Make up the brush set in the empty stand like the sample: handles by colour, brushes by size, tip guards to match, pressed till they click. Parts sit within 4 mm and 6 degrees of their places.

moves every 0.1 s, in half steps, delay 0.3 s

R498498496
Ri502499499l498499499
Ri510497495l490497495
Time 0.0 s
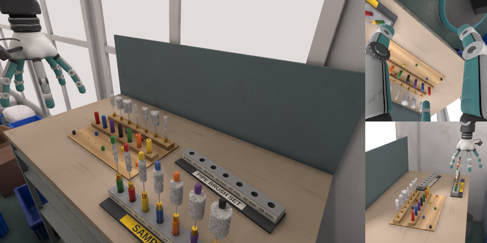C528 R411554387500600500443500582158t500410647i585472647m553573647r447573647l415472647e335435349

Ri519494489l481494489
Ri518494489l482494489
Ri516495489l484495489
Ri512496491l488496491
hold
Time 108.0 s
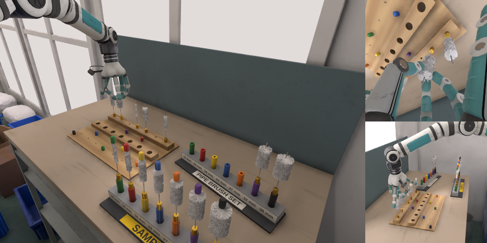C528 R433592479513598483580500560020t500482646i610464632m510514646r489515646l390464631e405497395

R535404462503500501500i494502504r512482487l506502504
R546414452i497501502
R557426442i498501501
R563438437i497501502l504502503
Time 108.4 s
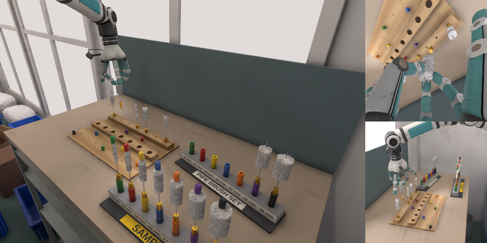C528 R436573477513598483580500560019t500482645i603466638m510514646r490515646l397466638e406484390

R570450432i496502502l506502503
R572458428
R574468428i497501502l502501501
R576474427i496501502l503501501
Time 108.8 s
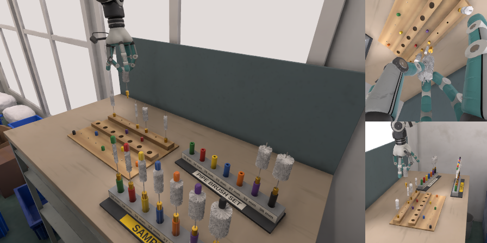C528 R447557465512598485580499560019t500482645i598468641m510514646r490515646l402468641e410468380

R577482424l504501502
R577486424500500500500
R577490424
R577492424i498501501
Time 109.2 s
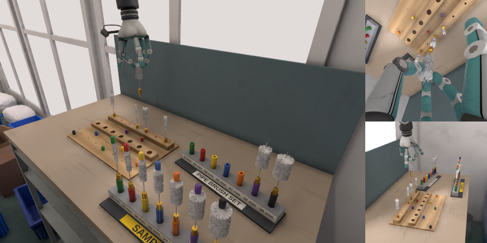C528 R464550450512598485580499560019t500482645i594469643m510514646r490515646l407470643e415459370

R577496424500500500500
R579500423
R579502423500500500500
R577504424
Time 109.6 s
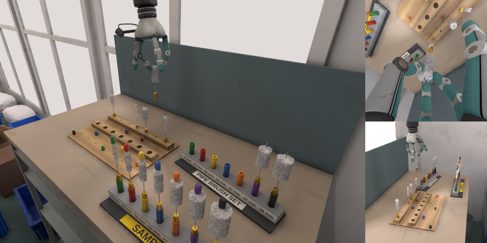C528 R481548434512598485580500560019t500482645i591470645m510514646r490515646l411471645e421454362

R577506424
R577506424
R577508424500500500500
R577510424
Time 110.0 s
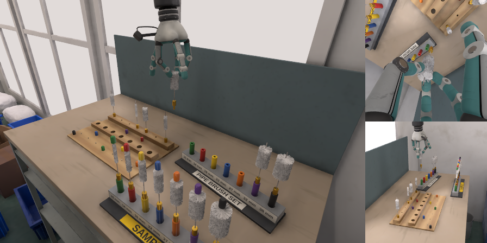C528 R498549418511598485580500560019t500482645i590471645m510514646r490515646l411471645e427453355

R578514426
R578516426
R575520425
R573526426502500499500
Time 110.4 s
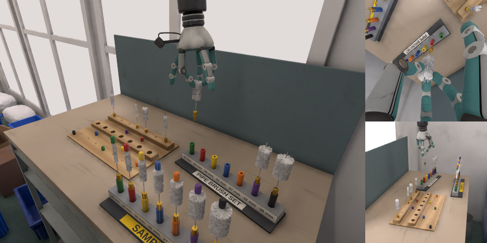C528 R515551402511598485580500560019t500482645i590471645m510514646r490515646l411471645e435454349

R572534428
R570542432
R558554444
R544560457500500500500
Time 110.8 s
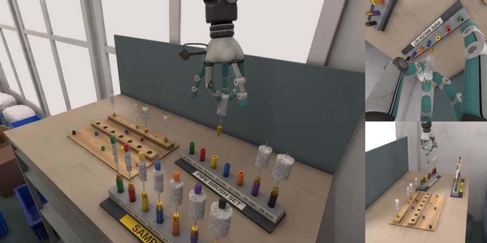C528 R532556386511598486580500560019t500482645i590471645m510514646r490515646l411471645e444459345

R523550474
R507532488
R500514496
hold
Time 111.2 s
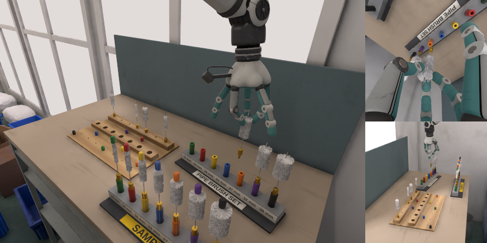C528 R546568374510598486580500560019t500482645i590471645m510514646r490515646l411471645e453467342

Rt500522486m488481487r511481487
R497498499
hold
hold
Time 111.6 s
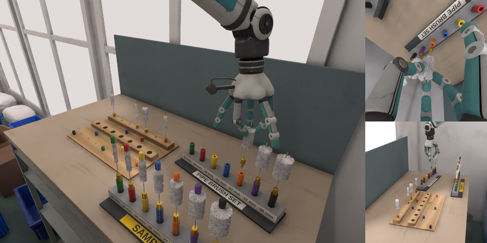C528 R547572372511598486580500560019t500482645i590471645m510514646r489515646l411471645e455470342

R497498499
hold
R497498499
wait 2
R500508500499500498500
R503518501
R503528501497500499500
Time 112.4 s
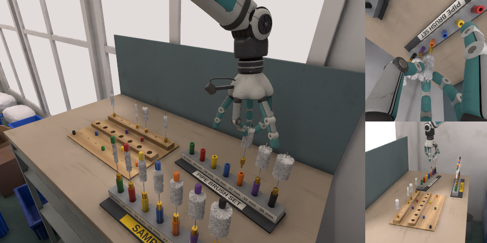C528 R547573373511598486580500560019t500482646i590471645m510514646r489515646l411471645e455470342

R500530500
R497528499
R496522497
R496524497
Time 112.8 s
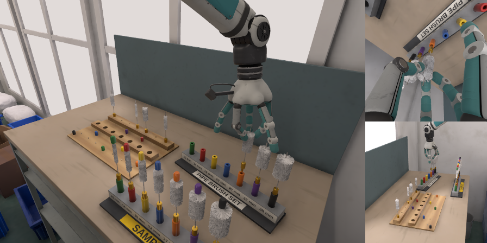C528 R547578373511598484580500560019t500482646i590471645m510514646r489515646l411471645e456472343

R499526498
R498532496500500500500m489480487
R496540497t500523485m487482486r513483487
R496542495
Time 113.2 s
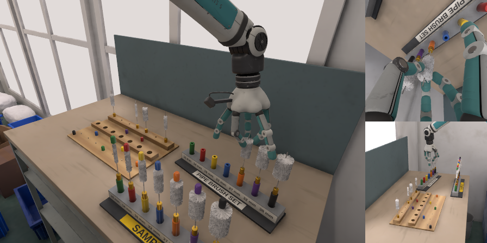C528 R547582373512598485580500560019t500482645i590471645m510514646r489514646l411471645e457474344

R495538494
R495524494
R495510494
R497498495
